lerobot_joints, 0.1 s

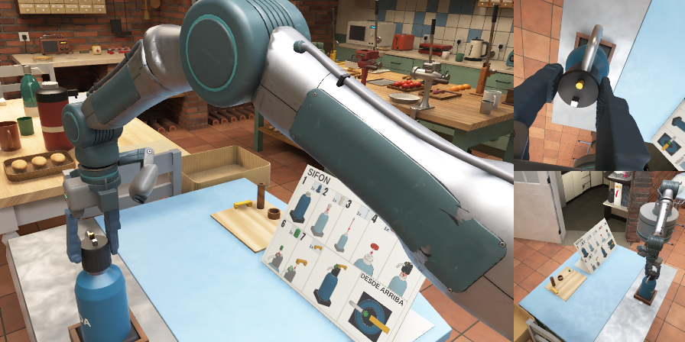R joints 65 58 62 0 60 -166, 334 -647 1038, 0 0 -100, -98 -19 0, 52. Torso joints 332. Base. Camera 359 76 1496, -38 -83 -40, -91 41 3
{"j1.pos": 64.9, "j2.pos": 57.7, "j3.pos": 62.2, "j4.pos": 0.2, "j5.pos": 59.8, "j6.pos": -166.3, "grip.pos": 58, "t1.pos": 332.0, "forward.pos": 0.0, "left.pos": 0.0, "turn_left.pos": 0.0}

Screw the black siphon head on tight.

{"j1.pos": 64.9, "j2.pos": 57.5, "j3.pos": 62.4, "j4.pos": 0.1, "j5.pos": 59.7, "j6.pos": -164.2, "grip.pos": 48, "t1.pos": 332.0, "forward.pos": 0.2, "left.pos": 0.1, "turn_left.pos": 0.0}
